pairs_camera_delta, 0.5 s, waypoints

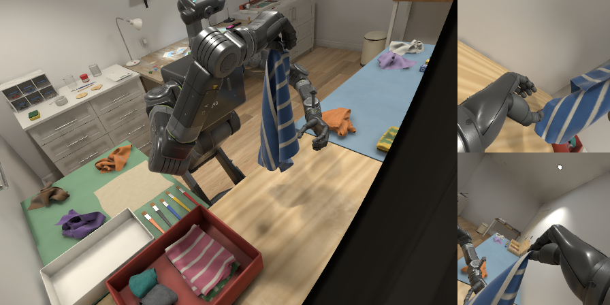R 124 -261 640, 62 14 78, 36 -92 -12, 0, tips 14 42 126, 20 51 126, 4 50 127, -12 47 122, -27 49 109. L 284 -50 951, -70 56 -44, -69 -37 62, 46, tips 14 -17 124, 21 -77 125, 4 -77 125, -12 -78 122, -27 -80 109. Base. Camera 1619, -17 -75 -64

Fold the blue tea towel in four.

R: position x=-4 y=+0 z=+0 rotation rx=-2.2 ry=-8.6 rz=-6.5 grip=+1 thumb thumb_x=+4 thumb_y=+26 thumb_z=-10 index index_x=-1 index_y=-15 index_z=-6 middle middle_x=+1 middle_y=-8 middle_z=-4 ring ring_x=+0 ring_y=+1 ring_z=+0 little little_x=+0 little_y=+1 little_z=+0 | L: position x=+3 y=+11 z=-14 rotation rx=+0.4 ry=+2.6 rz=+3.0 grip=+1 thumb thumb_x=+0 thumb_y=+0 thumb_z=+0 index index_x=+0 index_y=+0 index_z=+0 middle middle_x=+0 middle_y=+0 middle_z=+0 ring ring_x=+0 ring_y=+0 ring_z=+0 little little_x=+0 little_y=+0 little_z=+0 | base forward=+0 left=+0 turn_left=+0.0
